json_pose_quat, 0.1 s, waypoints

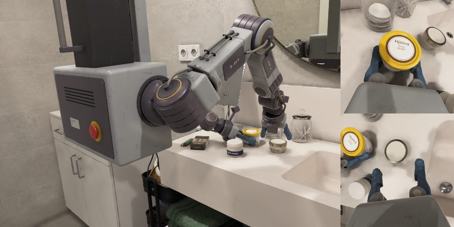R 539 -158 78, 50 18 -85, 35 -94 0, 72. L 586 -20 23, 66 -60 -45, -67 -74 0, 62. Base. Camera -375 -675 437, 63 74 -25, 75 -66 -7
{"right": {"position": [0.539, -0.158, 0.078], "rotation": [0.048, -0.946, -0.171, -0.272], "gripper": 0.072}, "left": {"position": [0.586, -0.020, 0.023], "rotation": [0.188, 0.796, -0.306, 0.487], "gripper": 0.062}, "base": [0.000, 0.000, 0.000]}

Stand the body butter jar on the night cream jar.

{"right": {"position": [0.538, -0.157, 0.078], "rotation": [0.049, -0.946, -0.172, -0.269]}, "left": {"position": [0.579, -0.021, 0.049], "rotation": [0.183, 0.797, -0.307, 0.488], "gripper": 0.055}}
